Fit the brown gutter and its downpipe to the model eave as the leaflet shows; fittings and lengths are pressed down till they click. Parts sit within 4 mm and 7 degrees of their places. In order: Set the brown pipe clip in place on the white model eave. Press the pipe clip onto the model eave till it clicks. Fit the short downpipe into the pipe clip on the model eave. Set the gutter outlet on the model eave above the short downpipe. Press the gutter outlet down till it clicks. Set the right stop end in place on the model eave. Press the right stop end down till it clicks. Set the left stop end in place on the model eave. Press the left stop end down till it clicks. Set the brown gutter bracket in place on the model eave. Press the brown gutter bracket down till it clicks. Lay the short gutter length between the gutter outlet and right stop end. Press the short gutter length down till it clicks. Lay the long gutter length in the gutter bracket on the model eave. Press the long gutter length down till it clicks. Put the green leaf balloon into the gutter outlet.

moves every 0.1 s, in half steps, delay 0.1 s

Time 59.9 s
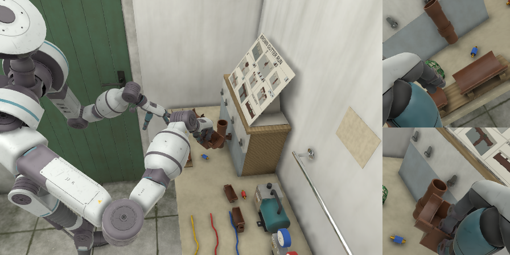C542 R519725483508599508576489564000t522550653i534568655m509568654e456687354 L458754531499600500401499487119t521514652i530370654m506370654e341759558

R491458609501534496500e546504622
R497462609501534496500e541500629
R517468602502536494500e536494632
R538476590500538494500e528490629
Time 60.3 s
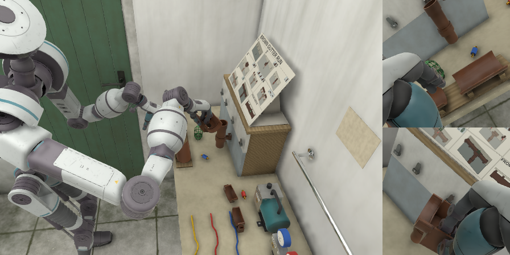C542 R517716504512599507589486544000t522550653i534568655m509568654e465688377 L458753531499600500401499487119t521514652i530370654m506370654e341759558

R561490568499538496500e519490613
R572498549499534496500e513490596
R566508528499526496500e506494566
R550510514499518496500e504496542
